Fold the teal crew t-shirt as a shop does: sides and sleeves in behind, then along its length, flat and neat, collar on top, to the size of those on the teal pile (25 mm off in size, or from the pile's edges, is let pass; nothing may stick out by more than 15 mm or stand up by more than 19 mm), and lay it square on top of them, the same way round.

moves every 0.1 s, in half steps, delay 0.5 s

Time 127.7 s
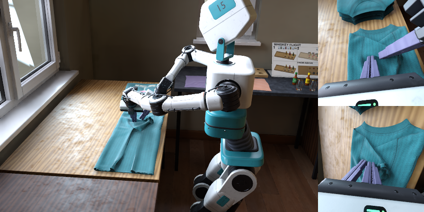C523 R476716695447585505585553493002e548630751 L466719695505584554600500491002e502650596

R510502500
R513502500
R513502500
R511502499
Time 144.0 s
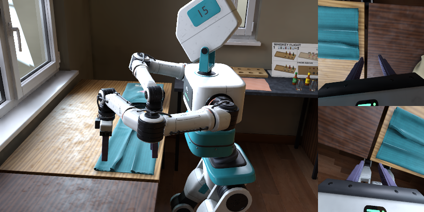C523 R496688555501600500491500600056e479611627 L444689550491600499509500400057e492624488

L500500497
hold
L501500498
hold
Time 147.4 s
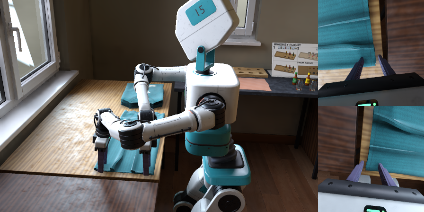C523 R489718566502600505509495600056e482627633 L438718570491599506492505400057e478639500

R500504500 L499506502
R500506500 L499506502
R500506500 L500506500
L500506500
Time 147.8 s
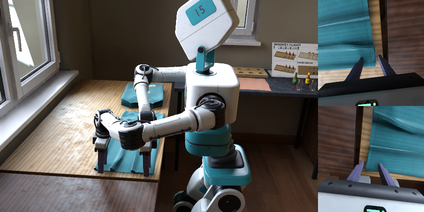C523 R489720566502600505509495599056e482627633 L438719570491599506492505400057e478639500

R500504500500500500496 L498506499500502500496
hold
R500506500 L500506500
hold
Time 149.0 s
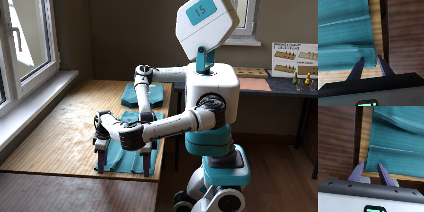C523 R489721566501600506509494599052e482628632 L438721570491599507491506401053e478640501

R501506506498500499496 L502506504500500500496
L502506504
R501506506500500500496 L500506503497500500495
L501506506
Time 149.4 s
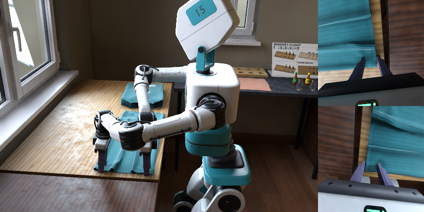C523 R489721566502600505509494599044e482628633 L438721571490599506491506401045e478640501

R501506506500500500496 L502506504498500499496
R499506507 L502506504
R501506506498500499496 L502506504500500500496
R501506508 L502506504
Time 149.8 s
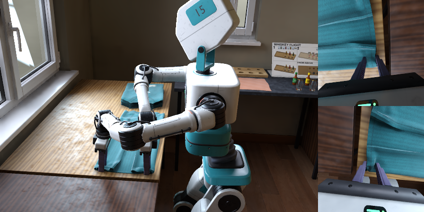C523 R489721567502600505508495600036e482628634 L438720572490599507491506401037e478640501

R501506506500500500496 L502508504500500500496
R499506507 L501508506
R501506506500500500496 L502506504498500499496
R501506508 L502506504
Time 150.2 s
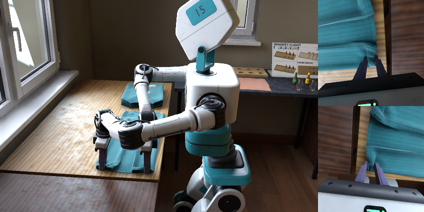C523 R489721568501600505508495600028e482627635 L438720573491599506491505401028e477640503

R501506506498500499496 L502508504500500500496
R499506507 L501506506500500500500
R499508507501500498494 L502506504498500499493
R501506508501500498494 L501506506498500499493
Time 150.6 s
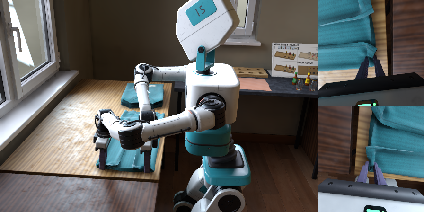C523 R490721569501600505508495600020e482627636 L438720574490599507491506401020e477640503

R501506508 L501508506500500500500
R500508510 L502506507
R501506508 L502506507
hold
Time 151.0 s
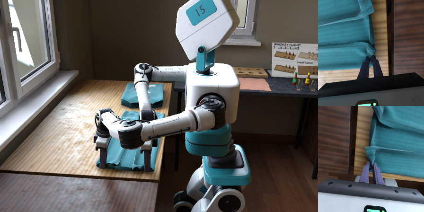C523 R490720570501600504508496600013e482627637 L438720575490599506492506401013e477640504

R501508506 L502506501
hold
hold
hold
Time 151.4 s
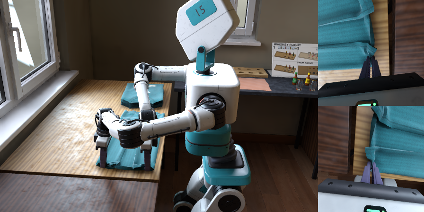C523 R490720571502600504508496600007e481627638 L438720576490599506492505400007e477640505

R501492514503502500500 L502492510
R502476523 L503476518
R502464525 L502464523
R502460525 L504462524498500499500
R504458527 L503460528
R504458527500500500500 L501456530
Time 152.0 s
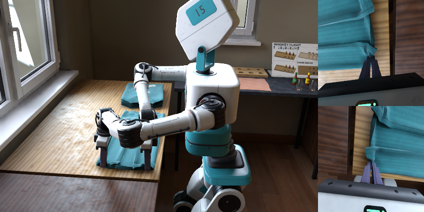C523 R490720571502600504508496600007e481627639 L438720576490599506492505400007e477640506

R504456529 L503456528499500502500
R503454531 L504454532
R503452534500500500500 L505454535
R505452535 L503452537
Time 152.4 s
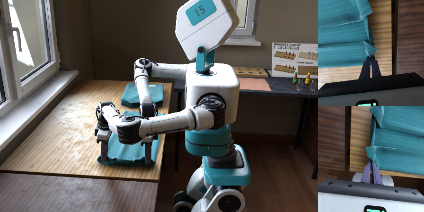C523 R490713577501600505509495599006e481622644 L439714581491599506492505400007e475638509

R505452538501500498500 L503452537
R505452538504500498500 L503452537503500500500e497472532
R505454541507500498500 L505452541506500499500e500470526
R505454541508500499500 L504452542508500499500e500476526
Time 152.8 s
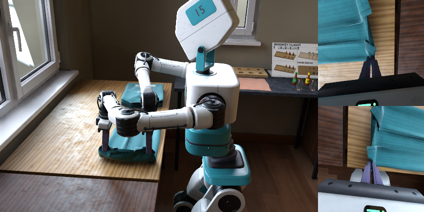C523 R491703583501600505509495599006e482616652 L439703588491599505492504400007e474633515

R505454541508500499500 L504454542508500499500e500486526
R504454542510500498500 L506456544508502499500e500486528
R504458545510500498500 L504458545508502499500
R506460546508500499500 L504460545510500500500
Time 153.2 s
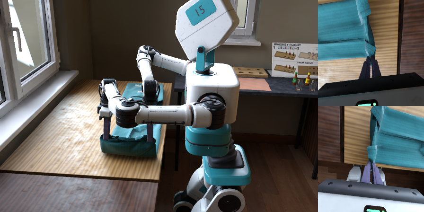C523 R492692592501600505509494599006e485609661 L440693596491599506492505400007e473627522

R506462546511500499500 L506462546510500500500
R506462544511500499500e519474521 L506464546508500499500
R506466544510500498500e521476522 L504466545508500499500
R506470546510500498500 L504468545510500500500
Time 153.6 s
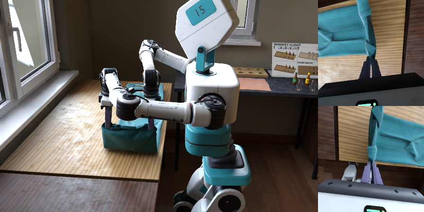C523 R493682601502599511509488599006e488603668 L441682606492599512491511401006e473623528

R506472546508500499500 L506472546510500500500
R504474545510500500500 L504474545508500499500
R504476545511500499500 L504478545508500499500
R506480544510500498500 L506480544510500500500
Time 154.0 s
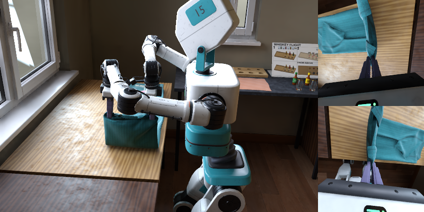C523 R494673611502598518509482598006e492598674 L442673616492598518491518402006e474620534

R505484541508500499500e517490520 L504484542510500500500
R505486541508500499500e524478518 L504486542508500499500
R505488541508500499500e527474517 L505488541508500499500
R504490539508502499500e523482516 L504490539508498499500
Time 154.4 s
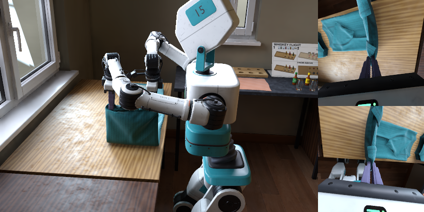C523 R495666622503597525508475597006e497596680 L443667626493597525491524403006e475618541

R505492538508500499500e524482512 L503494537508498499500
R505494538508500499500e527480512 L503496537508500499500
R505496535508500499500e521488512 L503496534507500501500
R504498532507500498500e514496511 L503498534507500501490
